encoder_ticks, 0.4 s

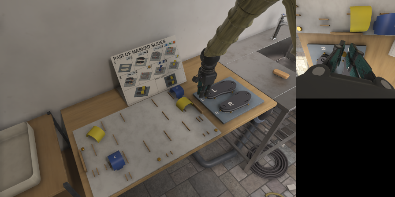R joints 153 25 -41 115 4 -30 -88, 481 -660 105, 1 1 -100, 61 -79 -1, 15. Torso joints 651. Base. Camera 392 133 853, 33 -62 -71, -91 -41 -7
3787,2329,1577,3354,2094,1712,1044,15,651,0,0,2048

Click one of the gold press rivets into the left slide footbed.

3779,2383,1544,3296,2069,1699,1015,11,651,0,0,2048
